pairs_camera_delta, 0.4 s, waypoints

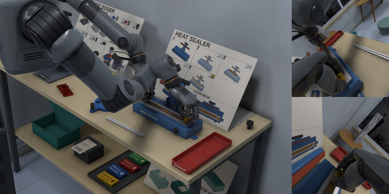R 156 78 1733, -2 87 49, 80 31 -52, 16, tips 17 30 124, 25 64 124, 6 61 124, -13 41 59. L -11 -6 1872, -2 86 50, -58 -42 70, 16, tips 17 -31 123, 25 -63 124, 6 -64 124, -13 -41 58. Base. Camera 1001, 2 -87 -50

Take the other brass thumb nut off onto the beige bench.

R: position x=+3 y=+1 z=-1 rotation rx=+0.5 ry=-27.1 rz=-15.2 grip=-15 thumb thumb_x=+2 thumb_y=+21 thumb_z=-7 index index_x=-1 index_y=-9 index_z=-3 middle middle_x=+0 middle_y=-7 middle_z=-3 ring ring_x=+0 ring_y=+1 ring_z=-2 | L: position x=+0 y=+2 z=-4 rotation rx=+0.1 ry=-26.2 rz=-15.6 grip=-15 thumb thumb_x=+2 thumb_y=-18 thumb_z=-6 index index_x=+0 index_y=+6 index_z=-2 middle middle_x=+0 middle_y=+8 middle_z=-3 ring ring_x=+0 ring_y=-1 ring_z=-1 | base forward=+0 left=+0 turn_left=+0.0
